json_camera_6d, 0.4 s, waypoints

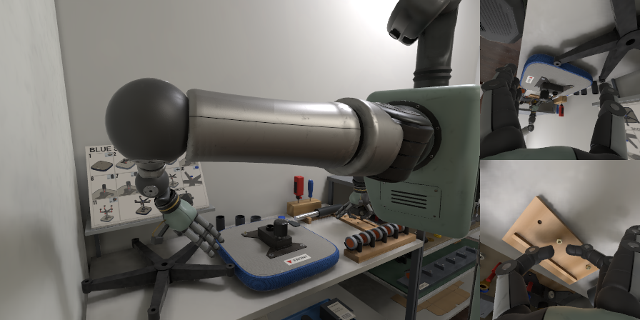R 601 302 1313, 2 99 16, -95 -3 30, 16, tips 0 -18 129, 23 100 131, 0 16 130, -23 102 129. L -126 225 741, 34 75 57, -80 -8 60, 126, tips 0 76 145, 23 -74 147, 0 -74 147, -23 -74 147. Base. Camera 568, -2 -99 -17
{"right": {"position": [0.601, 0.302, 1.313], "rotation": [-0.300, 0.157, -0.941, -0.954, -0.031, 0.299], "gripper": 0.016, "thumb": [0.000, -0.018, 0.129], "index": [0.023, 0.100, 0.131], "middle": [0.000, 0.016, 0.130], "ring": [-0.023, 0.102, 0.129]}, "left": {"position": [-0.126, 0.225, 0.741], "rotation": [-0.493, 0.659, -0.568, -0.799, -0.085, 0.595], "gripper": 0.126, "thumb": [0.000, 0.076, 0.145], "index": [0.023, -0.074, 0.147], "middle": [0.000, -0.074, 0.147], "ring": [-0.023, -0.074, 0.147]}, "base": [0.000, 0.000, 0.000]}

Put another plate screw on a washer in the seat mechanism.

{"right": {"position": [0.603, 0.319, 1.315], "rotation": [-0.300, 0.157, -0.941, -0.954, -0.031, 0.299], "gripper": 0.016, "thumb": [0.000, -0.017, 0.129], "index": [0.023, 0.103, 0.128], "middle": [0.000, 0.017, 0.131], "ring": [-0.023, 0.103, 0.129]}, "left": {"position": [-0.126, 0.225, 0.741], "rotation": [-0.492, 0.660, -0.567, -0.799, -0.084, 0.595], "gripper": 0.126, "thumb": [0.000, 0.076, 0.145], "index": [0.023, -0.074, 0.147], "middle": [0.000, -0.074, 0.147], "ring": [-0.023, -0.074, 0.147]}, "base": [0.000, 0.000, 0.000]}
